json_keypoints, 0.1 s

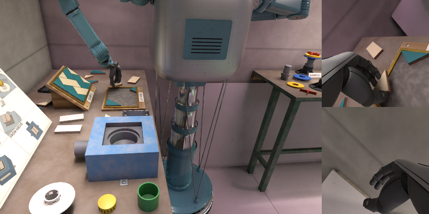R 369 -310 212, 0 0 -100, 100 -1 0, 32, tips 15 23 124, 24 70 125, 7 70 126. L 151 369 51, 0 0 -100, -90 43 0, 22, tips 16 -24 124, 24 -66 125, 6 -58 125. Base. Camera -956 294 490, 87 -14 -47, -14 -99 5
{"right": {"points": [369.0, -310.4, 331.9, 343.1, -309.9, 211.9, 394.6, -310.3, 211.9], "thumb": [14.8, 23.3, 124.4], "index": [23.7, 69.5, 125.1], "middle": [6.7, 70.1, 125.5]}, "left": {"points": [150.4, 369.1, 170.8, 131.6, 377.9, 50.7, 169.9, 359.8, 50.8], "thumb": [15.6, -24.5, 124.2], "index": [24.1, -65.7, 125.1], "middle": [6.4, -58.1, 125.2]}, "base": [0.0, 0.0, 0.000]}

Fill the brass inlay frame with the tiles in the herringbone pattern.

{"right": {"points": [369.0, -310.3, 331.9, 343.1, -309.8, 211.9, 394.6, -310.2, 211.8], "thumb": [14.9, 23.3, 124.4], "index": [23.7, 69.6, 125.1], "middle": [6.7, 70.0, 125.5]}, "left": {"points": [151.5, 370.4, 163.8, 138.6, 376.3, 43.9, 163.6, 365.0, 43.8], "thumb": [17.0, -37.5, 121.2], "index": [23.2, -59.0, 123.3], "middle": [5.6, -52.2, 122.2]}, "base": [0.0, -0.1, 0.000]}
